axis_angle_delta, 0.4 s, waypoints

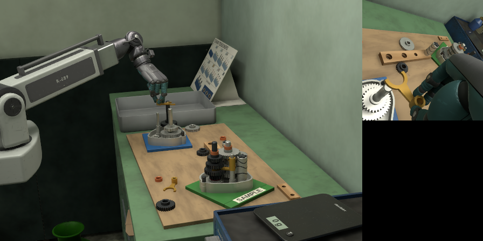R 569 213 199, -2 2 -100, 62 -78 -3, 9, tips 15 35 121, 23 60 122, 6 58 122, -8 29 64, -17 31 56. Base. Camera 305 -1556 695, 18 93 -31, 98 -20 -4

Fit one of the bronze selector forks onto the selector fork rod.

position: -0.2 4.3 0.3; rotation: 0.04 -0.02 1.00 14.0; gripper: 0.0; thumb: 0.1 1.1 -0.4; index: -0.1 -0.5 -0.1; middle: 0.0 -0.6 -0.2; ring: 0.0 -0.1 -0.1; little: 0.1 0.0 0.1
base: 0.0 0.0 0.0
